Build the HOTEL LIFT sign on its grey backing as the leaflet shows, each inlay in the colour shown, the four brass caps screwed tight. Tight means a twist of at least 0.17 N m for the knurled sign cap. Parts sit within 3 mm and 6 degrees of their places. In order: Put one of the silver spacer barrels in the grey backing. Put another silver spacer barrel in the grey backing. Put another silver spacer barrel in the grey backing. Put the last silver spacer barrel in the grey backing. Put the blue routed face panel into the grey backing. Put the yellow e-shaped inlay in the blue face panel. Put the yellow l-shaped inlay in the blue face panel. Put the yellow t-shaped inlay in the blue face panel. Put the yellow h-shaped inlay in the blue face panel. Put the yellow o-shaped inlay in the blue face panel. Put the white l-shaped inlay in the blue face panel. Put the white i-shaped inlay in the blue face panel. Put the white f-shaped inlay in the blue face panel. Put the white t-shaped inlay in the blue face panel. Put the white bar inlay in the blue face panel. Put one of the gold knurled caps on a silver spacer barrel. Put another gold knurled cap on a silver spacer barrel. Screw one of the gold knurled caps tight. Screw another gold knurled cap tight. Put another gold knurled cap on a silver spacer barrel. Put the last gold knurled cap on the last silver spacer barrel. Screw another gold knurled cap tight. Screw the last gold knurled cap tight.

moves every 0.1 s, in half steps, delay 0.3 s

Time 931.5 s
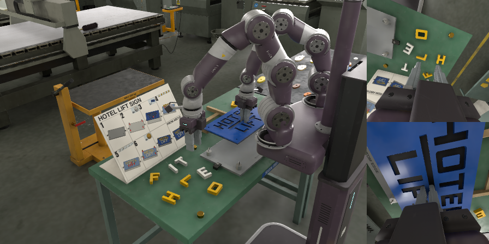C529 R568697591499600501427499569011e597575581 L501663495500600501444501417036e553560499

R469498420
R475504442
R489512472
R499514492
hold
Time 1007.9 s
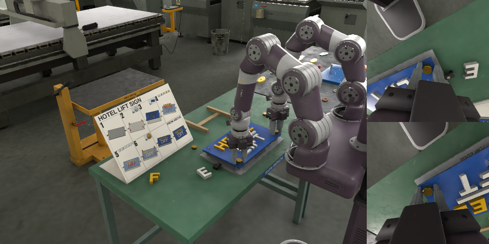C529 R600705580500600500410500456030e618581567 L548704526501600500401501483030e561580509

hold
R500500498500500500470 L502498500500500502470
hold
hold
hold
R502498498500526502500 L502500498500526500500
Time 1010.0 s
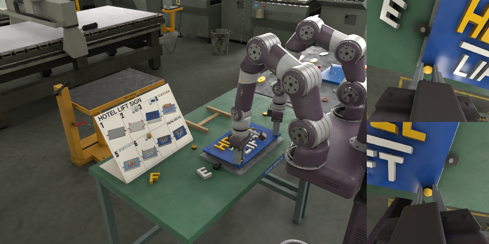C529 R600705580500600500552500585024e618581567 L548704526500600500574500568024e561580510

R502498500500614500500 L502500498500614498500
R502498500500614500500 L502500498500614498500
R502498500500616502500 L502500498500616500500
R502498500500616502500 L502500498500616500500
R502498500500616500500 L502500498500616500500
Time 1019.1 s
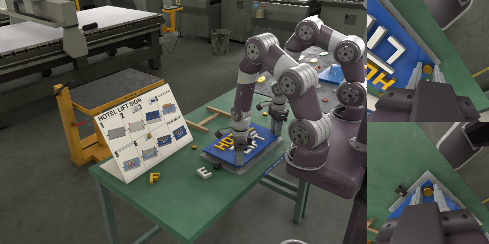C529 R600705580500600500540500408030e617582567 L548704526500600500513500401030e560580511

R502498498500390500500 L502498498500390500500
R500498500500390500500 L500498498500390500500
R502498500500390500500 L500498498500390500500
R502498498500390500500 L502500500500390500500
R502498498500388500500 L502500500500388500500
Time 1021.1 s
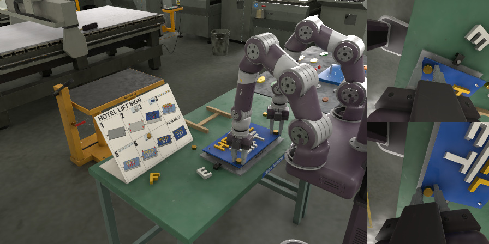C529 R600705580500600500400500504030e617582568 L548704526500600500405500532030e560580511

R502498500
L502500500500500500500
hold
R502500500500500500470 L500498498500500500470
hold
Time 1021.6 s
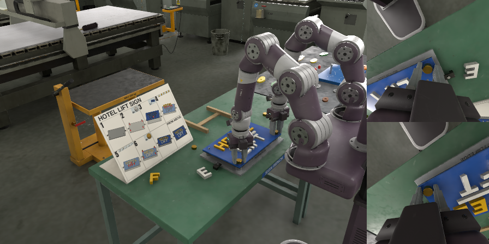C529 R600705580500600500410500456030e617581568 L548704526500600500402500482030e560580511

hold
hold
R502498498500526500500 L502498500500528500500
R502498498500574500500 L502498500500574500500
R502498498500606500500 L502498500500606500500
R502498498500614500500 L502498500500614500500
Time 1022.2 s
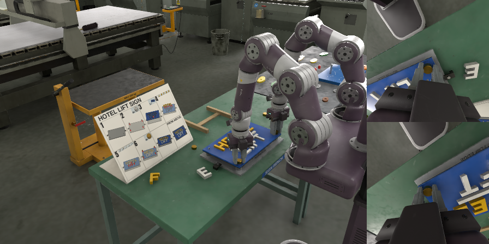C529 R600705580500600500409500458024e617581568 L548704526500600500401500485024e560580511

R502498498500616500500 L502498500500614498500
R502498498500616500500 L502498500500616498500
R502498498500616502500 L502498498502616498500
R502498498500614502500 L502498498502614498500
R502498498500616500500 L502498498500616500500
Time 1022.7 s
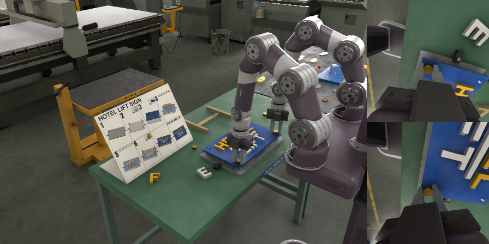C529 R600705580501600500416500554024e617582568 L548704526500600500434500575024e560580511

R502498498500616500500 L502498498500616500500
R502498500500616502500 L502498498500616500500
R502498500500614502500 L502498498500614500500
R502498500500614500500 L502498498500614500500
R502498500498616500500 L502498498500616500500
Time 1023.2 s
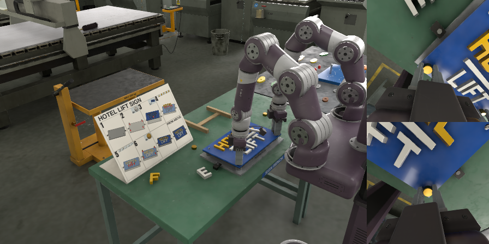C529 R600706580500600500511500599024e617582567 L548704526500600500538500593024e560580511

R502498500500614502500 L502498498500614500500
R502498500500616502500 L502498498500614500500
R502498500500614500500 L502498498500614500500
R502498500500616500500 L502498498500616500500
R502498500500614500500 L502498498500614498500
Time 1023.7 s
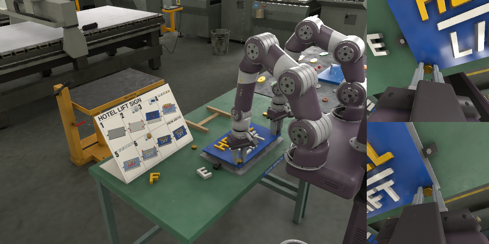C529 R600706580500600500594500535024e617582568 L548704526500600500600500508024e560580511

R502498500500614502500 L502498498500616498500
R502498500500616502500 L502498498500618500500
R502498500500616500500 L502498498500614500500
R502498500500614500500 L502498500500614500500
R502498500500614500500 L502498500500616500500
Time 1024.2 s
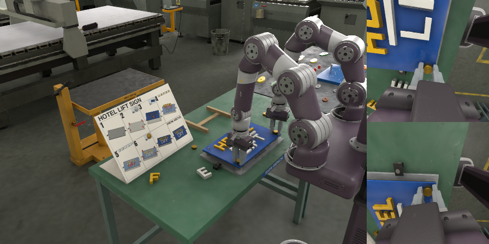C529 R600706580500600500573500432024e617582568 L548704526500600500551500414024e560580512

R502498500500590500500 L502498500500588500500
R502498500500542500500 L502498498500540500500
hold
hold
R502498500500500500515 L502498500500500500515
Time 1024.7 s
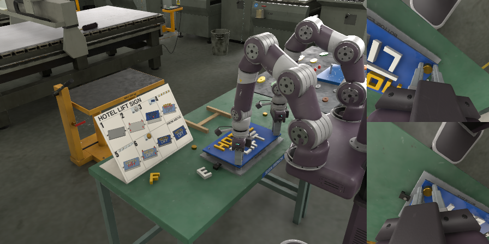C529 R600706580500600500488500401024e617582568 L548704526500600500461500408024e560580512

R502498500500500500506 L502498500500500500506
hold
hold
R502500498500492500500 L500498498500492500500
R502500498500452500500 L500498498500454500500
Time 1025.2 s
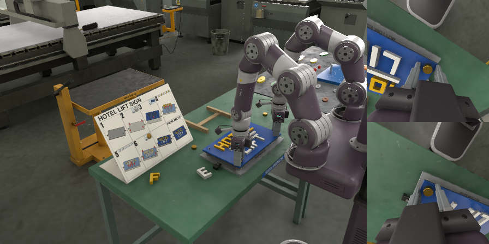C529 R600706580500600500486500401030e617582568 L548704526500600500460500408030e560580512

R502498498500410500500 L502498498500412500500
R502498498500392500500 L502500500500392502500
R500498500500390500500 L502500500500388502500
R500498500500392500500 L502498498500390500500
R502498500500388500500 L502498498500390500500
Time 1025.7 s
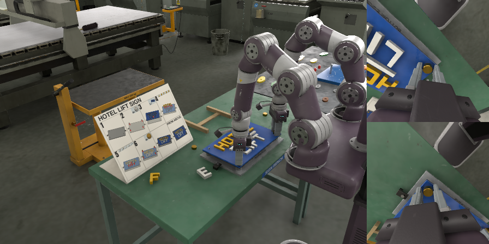C529 R600706580500600500532500405030e617582568 L548704526500600500504500400030e560580512

R502500498500390500500 L502498500500390500500
R502500498500392500500 L502498500500390500500
R502498498500388500500 L500498498500390500500
R502498500500390500500 L500498498500392500500
R500498500500392500500 L502498500500390500500
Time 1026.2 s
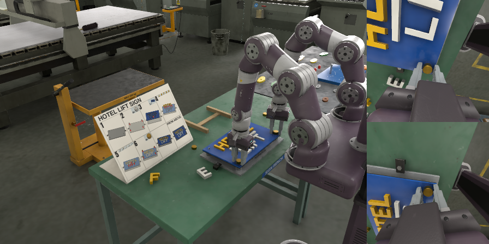C529 R600706580500600500598500481030e617582568 L548704526500600500589500455030e560580511

R500498500500390500500 L502500500498390500500
R502498498500390500500 L502500498498390500500
R502498498500390500500 L502498498500390500500
R502498500500388500500 L502498500500388500500
R502498500502390500500 L502498500500390500500
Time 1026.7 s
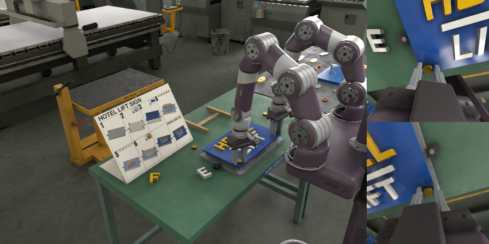C529 R600706580500600500565500576030e617582568 L548704526500600499584500555030e560580512

R502500500502392500500 L502498500500392502500
R502500498500390500500 L502498498500390502500
R500498498500388500500 L502498498500390500500
R500498500500390500500 L500500500500390500500
R502498500500390500500 L500500500500390500500
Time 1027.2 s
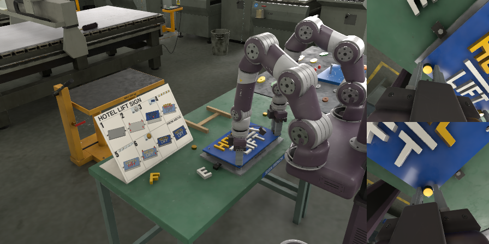C529 R600706580500600500465500594030e617582568 L548704526500600500493500600030e560580511

R502498500502390500500 L502498500500390502500
R502498498502390500500 L502498498500390502500
R502498498500390500500 L502498498500390500500
R502500500500388500500 L502498498500388500500
R502500500500398500500e504502499 L500498500500398500500
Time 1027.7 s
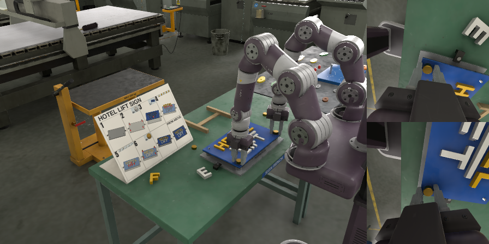C529 R600706580501600500401500516030e617582568 L548704526500600500410500543030e560580512

R502498498500436500500 L502498500500436500500
hold
L502498498500498502500
hold
L500500500
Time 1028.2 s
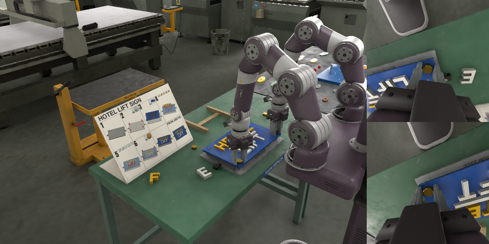C529 R600706580500600500421500439030e617582567 L548704526501600500407501464030e560580511

R500498500500500500470 L500500500500500500470
hold
hold
hold
R502498500500508502500 L502498498500508500500
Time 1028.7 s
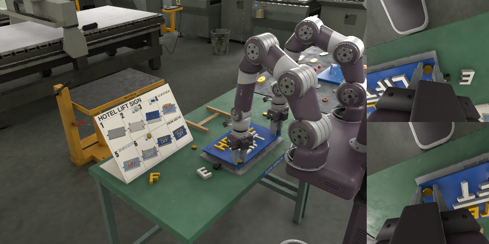C529 R600706580501600500421500439024e617582568 L548704526500600500407500463024e560580511

R502498500500548502500 L502498498500548500500
R502498500500590500500 L502498498500590500500
R502498500500608500500 L502498498500608500500
R502498500500612500500 L502498498500612500500
R502498500500610500500 L502498498500612500500
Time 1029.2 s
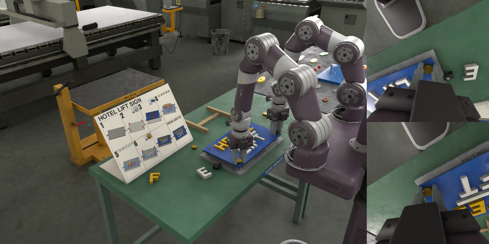C529 R600706580500600500404500470024e617582568 L548704526500600500400500498024e560580511

R502498500500612500500 L502498498500614500500
R502498500500614500500 L502498498500614500500
R502498500500612500500 L502498498500612500500
R502498500500610500500 L502498498500610498500
R502498500500610502500 L502498498500610498500
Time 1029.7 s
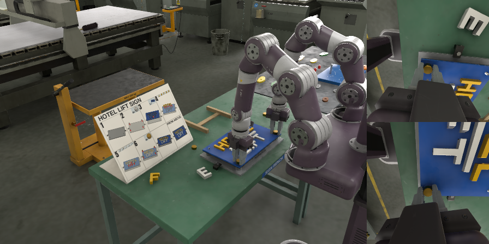C529 R600706580500600500428500569024e617582568 L548704526500600500450500586024e560580511

R502498500500612502500 L502498498500612500500
R502498500500610500500 L502498498500612500500
R502498500500612500500 L502498498500612500500
R502498500500612500500 L502498498500610500500
R502498498500612500500 L502498498500612500500
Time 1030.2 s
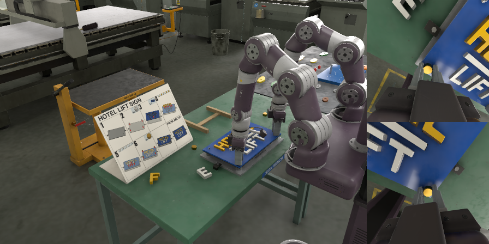C529 R600706580500600500525500597024e617582568 L548705526500600500551500586024e560580511

R502498498500610500500 L502498500500610500500
R502498498500610500500 L502498500500610500500
R502498498500612502500 L502498500500612500500
R502498498500610502500 L502498500500610498500
R502498498500612502500 L502498500500612498500
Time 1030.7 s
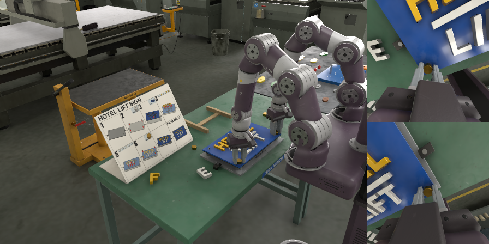C529 R600706580500600500597500525024e617582568 L548705526500600500600500497024e560580511

R502498498498612502500 L502498500502610500500
R502498498498602502500 L502498498502602500500
R502498500500564500500 L502498498500566500500
R502498500500524500500
L502498500500506500500
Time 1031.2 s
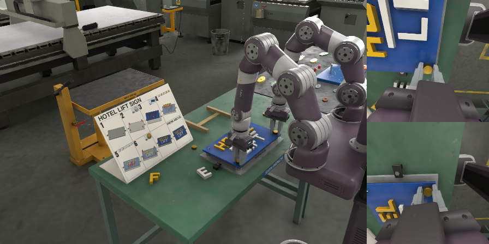C529 R600706580500600500571500430025e618582568 L548705526500600500549500413024e560580511

hold
hold
R502498498500532500500 L502498498500534500500
R502498498500566500500 L502498498500566500500
R502498500500578500500 L502498498500576500500
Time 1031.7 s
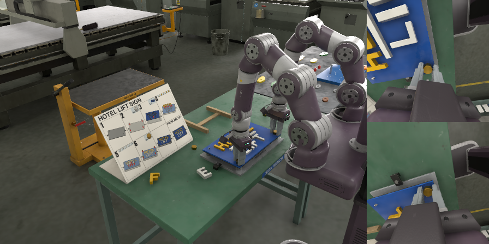C529 R600706580500600500564500423024e618582568 L548705526500600500540500408024e560580512

R502498500500572500500 L502498500500572500500
R502500498502546500500 L502498500500546500500
hold
hold
hold
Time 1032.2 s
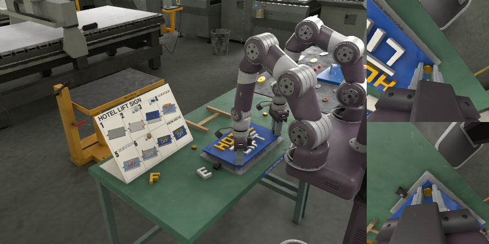C529 R600706580500600500511500401024e617582568 L548705526500600500484500401024e560580512

R502498498498500500514 L500498500500502500517
hold
hold
R500500500
R502490500 L502488498
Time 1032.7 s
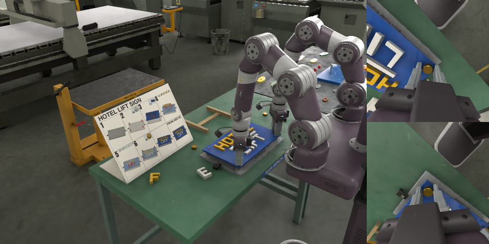C529 R600706580500600500510500401038e617582568 L548704526500600500482500402041e560580512

R502474500 L502472498500498500500
R518460509 L491462508500476500500
R544448526 L476462525500442500500
R569450544502498500500 L464472537500416500500
R588464555502496498500 L457488543500402500500
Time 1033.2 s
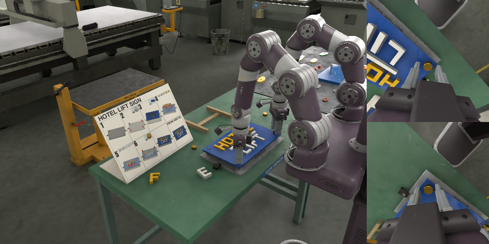C529 R602701581500600500510500401038e621578566 L547699527500600500489500401041e562577509

R599472561500494498500 L453498545500396502500
R601474563500494498500 L455500545500396502500
R601474563502496498500 L457498543500396500500
R601472561502496498500 L455498543500396500500
R601472561501496496500 L453500543500396502500
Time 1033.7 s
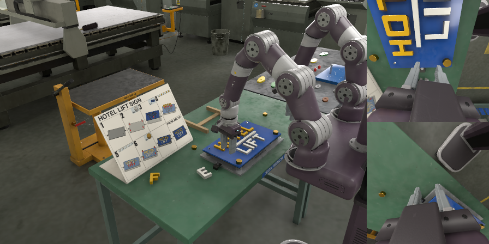C529 R624691596499600499514499401038e640570570 L535696539500600500572500431041e558579511

R601474561501494496500 L455500543500396502500
R592476556 L455500543500396502500
R578480547501496496500 L455498545500394502500
R559486534 L455498543500398502500
R539488521 L458500538500404502500
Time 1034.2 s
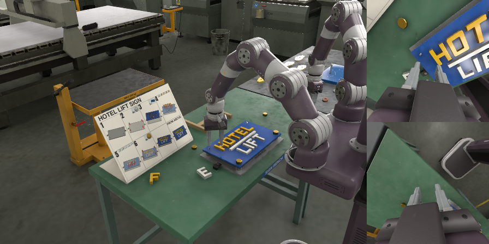C529 R650684612498600500518500402038e655568574 L523696551500600499597500523041e553587517

R520492510 L465500531502422502500
R509496502 L475500521502448502500
L488498510502470502500
hold
L500498498500498500500
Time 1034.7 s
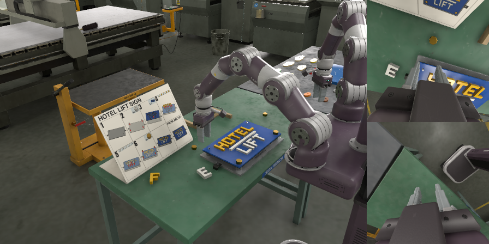C529 R659682618500600500519500402038e659569576 L512696561500600499552500585041e548595521

hold
hold
hold
hold
R500498498 L499498496
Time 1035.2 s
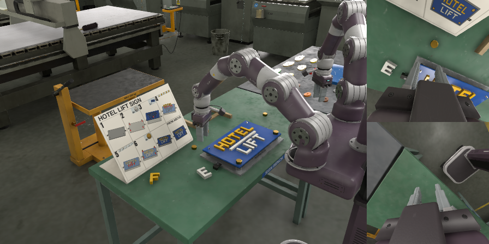C529 R659682618500600500519500402038e658569576 L512696562500600500547500588041e548595521

hold
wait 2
B504500500
B515500500
B526500500
B528501500
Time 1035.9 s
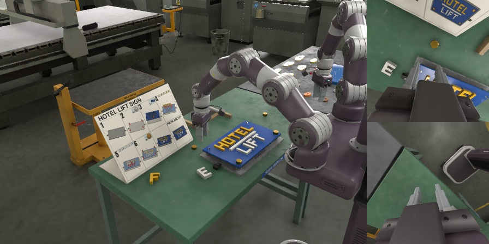C529 R659682618500600500519500402038e658569576 L512696562500600500547500588041e547595522

B519501500
hold
hold
L510490490
hold
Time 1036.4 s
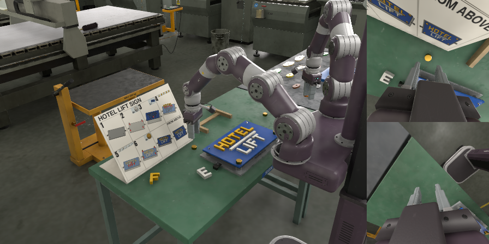C529 R650682626501600499519499402038e650569583 L502697570501600499547501588041e540595529

hold
hold
hold
hold
hold
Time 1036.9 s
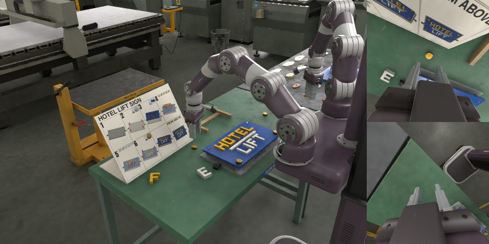C529 R651682625500600500519500402038e650569583 L503696569500600499547500588041e540596529

hold
L498512500
L496526501
L496542501
L496552501
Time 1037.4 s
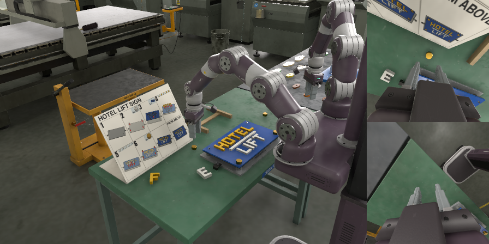C529 R651682625500600500519500402038e650569583 L504697569500600500547500588041e539596529

L496556501
L494552503
L498538500
L500522498
hold
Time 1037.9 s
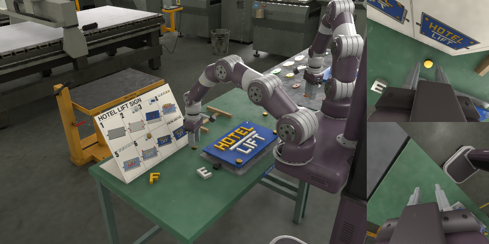C529 R651682625500600500519500402038e650569583 L502711570500600499547501588041e536607532

L500500498
hold
hold
R500498498500500500503 L502498498502500500460
hold
hold
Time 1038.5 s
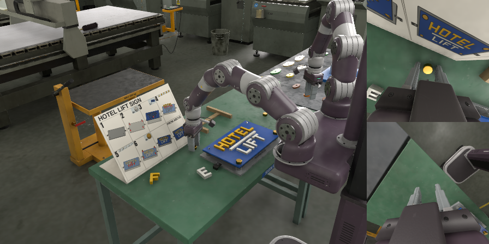C529 R651682625500600500519500402038e650569583 L502714570500600500547500588041e536609533

hold
R500498498500498500500 L500496498
R490502502500484500500 L500480498
R475506507500464500500 L500460498500498500500
R458512514500436500500 L504432497500492500500
R442516519500414500500 L505414495500480500500
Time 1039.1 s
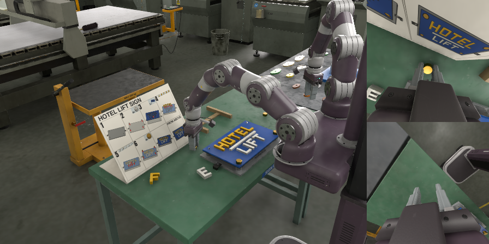C529 R651682625500600500521500402041e650569583 L502714570500600500547500588024e536608532

R435518522500404502500 L512430486498448500500
R433518521500402502500 L518460478498418498500
R431518521500400502500 L522480476500404498500
R431518523502400502500 L522492474500400500500
R433520523502402502500 L522496476500402500500
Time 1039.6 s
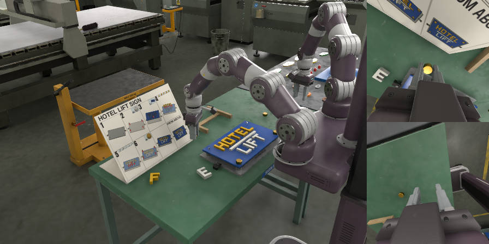C529 R637686630501600499580499440041e642574590 L504697568499600500520500598024e540595528

R433520523500402500500 L522496476500402500500
R433518523500400500500 L524496475500400500500
R433518523500400502500 L524494475500400500500
R435520522500402502500 L522496476500402500500
R437524522500402502500 L522496476500400500500
